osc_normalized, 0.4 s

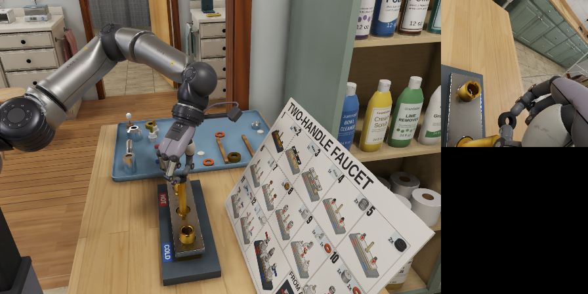R -116 -478 1026, 0 1 -100, -73 68 0, 8, tips 15 24 91, 15 52 92, 6 38 54, -8 35 48. Base. Camera -702 -448 1438, 85 -16 -50, -19 -98 -1

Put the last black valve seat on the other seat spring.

[-0.008, -0.001, -0.002, -0.004, -0.004, 0.000, 1.00, 0.000, 0.000, 0.000, 0.000, 0.000, 0.000, 0.000, 0.000, 0.000, 0.000, 0.000, 0.000, -0.417, 0.000, -0.001]
